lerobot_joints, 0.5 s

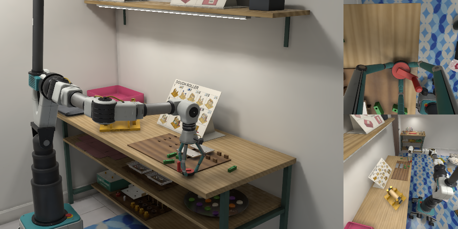R joints 77 86 -76 86 89 -85 -155, 462 -691 822, 0 0 -100, -90 43 0, 50, tips 0 -30 198, 27 16 199, -28 17 199. Torso joints 272. Base. Camera -590 -2209 1663, 51 81 -29, 84 -54 -1
{"j1.pos": 76.8, "j2.pos": 86.3, "j3.pos": -75.6, "j4.pos": 86.0, "j5.pos": 88.8, "j6.pos": -85.1, "j7.pos": -155.1, "grip.pos": 29, "thumb_x.pos": 0.0, "thumb_y.pos": -30.1, "thumb_z.pos": 198.3, "index_x.pos": 26.6, "index_y.pos": 16.2, "index_z.pos": 198.9, "middle_x.pos": -28.5, "middle_y.pos": 17.3, "middle_z.pos": 198.7, "t1.pos": 271.7, "forward.pos": 0.0, "left.pos": 0.0, "turn_left.pos": 0.0}

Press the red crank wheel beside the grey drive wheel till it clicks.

{"j1.pos": 77.7, "j2.pos": 86.4, "j3.pos": -74.8, "j4.pos": 86.2, "j5.pos": 88.8, "j6.pos": -86.8, "j7.pos": -155.0, "grip.pos": 20, "thumb_x.pos": 0.0, "thumb_y.pos": -2.3, "thumb_z.pos": 189.7, "index_x.pos": -5.9, "index_y.pos": -4.0, "index_z.pos": 186.0, "middle_x.pos": 6.0, "middle_y.pos": -4.2, "middle_z.pos": 185.8, "t1.pos": 271.7, "forward.pos": 0.0, "left.pos": -0.1, "turn_left.pos": 0.0}
